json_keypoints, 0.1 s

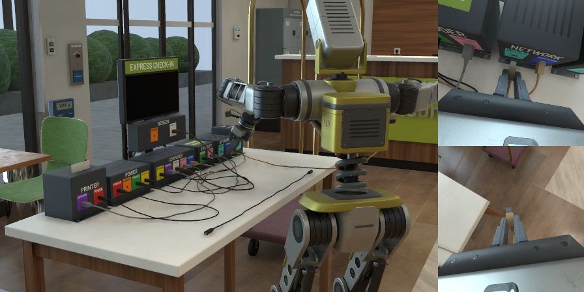R 514 -395 115, 50 0 -87, -1 -100 0, 14. L 642 183 52, 34 37 -86, 73 -68 0, 14. Base. Camera -1536 764 523, 95 -23 -20, -24 -97 0
{"right": {"points": [454.0, -394.2, 219.6, 513.7, -377.7, 115.4, 513.4, -411.4, 115.4]}, "left": {"points": [601.3, 138.8, 156.1, 654.7, 171.4, 52.4, 630.0, 194.4, 52.3]}, "base": [0.0, 0.0, 0.000]}

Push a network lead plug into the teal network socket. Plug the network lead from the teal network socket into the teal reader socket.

{"right": {"points": [454.1, -394.2, 219.6, 513.6, -384.5, 115.4, 513.5, -404.5, 115.4]}, "left": {"points": [608.7, 146.7, 156.0, 657.3, 183.9, 52.3, 642.4, 197.6, 52.3]}, "base": [-0.2, 0.0, 0.000]}
